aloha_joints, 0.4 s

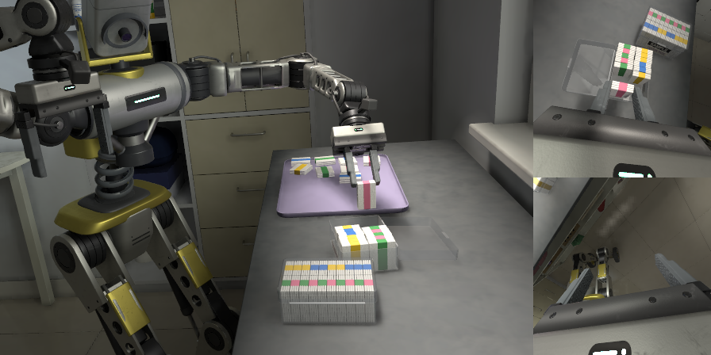R joints -6 113 33 114 -58 102 -144, 316 -342 308, 0 0 -100, 0 -100 0, 110. L joints 86 53 -91 94 -81 45 -17, 559 159 133, 40 -54 -74, -80 -60 0, 37. Torso joints 367. Base. Camera 1012 -797 518, -56 76 -33, 82 57 -8
[1.505, 0.917, -1.587, 1.637, -1.416, 0.783, -0.297, 0.34, -0.107, 1.975, 0.577, 1.992, -1.004, 1.787, -2.516, 1.00, 0.367, 0.000, 0.000, 0.000]

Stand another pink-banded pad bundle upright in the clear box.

[1.483, 0.922, -1.581, 1.651, -1.425, 0.729, -0.288, 0.33, -0.106, 1.976, 0.577, 1.992, -1.005, 1.787, -2.516, 1.00, 0.367, 0.000, 0.000, 0.000]
